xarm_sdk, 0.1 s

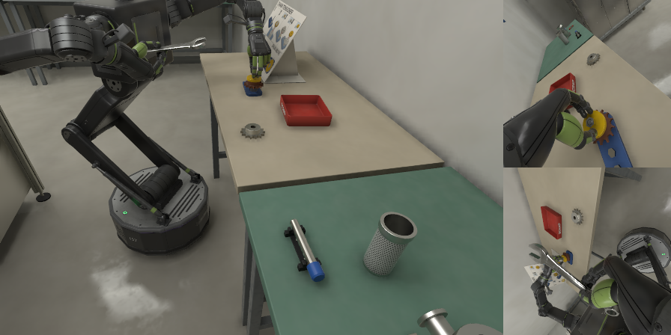R 329 -277 1103, -4 99 15, 31 15 -94, 1, tips 16 38 125, 24 54 126, 7 54 125, -10 43 55, -22 42 50. L 456 131 935, -1 0 -100, -59 81 1, 28, tips 15 -25 124, 24 -68 126, 6 -68 125, -9 -40 66, -21 -39 59. Base. Camera 793 -919 1325, -23 75 -61, 94 33 4
right.set_servo_cartesian([329.1, -277.2, 1103.4, -81.0, -18.2, -0.6])
right.set_gripper_position(11)
right.move_thumb(15.6, 38.0, 124.6)
right.move_index(23.9, 54.2, 126.3)
right.move_middle(6.9, 54.3, 125.1)
right.move_ring(-9.8, 43.2, 55.5)
right.move_little(-21.8, 41.6, 50.4)
left.set_servo_cartesian([456.4, 131.4, 935.5, 179.7, -0.3, -144.0])
left.set_gripper_position(246)
left.move_thumb(14.9, -25.3, 124.0)
left.move_index(23.9, -68.0, 125.5)
left.move_middle(6.3, -68.3, 125.4)
left.move_ring(-9.5, -40.3, 65.6)
left.move_little(-21.0, -39.1, 59.4)
base.move(0.0, 0.0, 0.0)

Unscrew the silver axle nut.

right.set_servo_cartesian([329.1, -277.2, 1103.5, -81.0, -18.3, -0.6])
right.set_gripper_position(0)
right.move_thumb(18.1, 50.1, 120.6)
right.move_index(21.3, 42.8, 122.1)
right.move_middle(6.5, 50.7, 123.2)
right.move_ring(-10.3, 42.8, 55.8)
right.move_little(-21.5, 41.6, 50.9)
left.set_servo_cartesian([456.9, 131.5, 935.5, 180.2, -0.4, -164.1])
left.set_gripper_position(249)
left.move_thumb(14.8, -25.4, 124.0)
left.move_index(23.7, -68.5, 125.6)
left.move_middle(6.3, -68.6, 124.7)
left.move_ring(-9.5, -40.4, 65.3)
left.move_little(-21.4, -38.7, 59.0)
base.move(0.1, -0.1, 0.0)
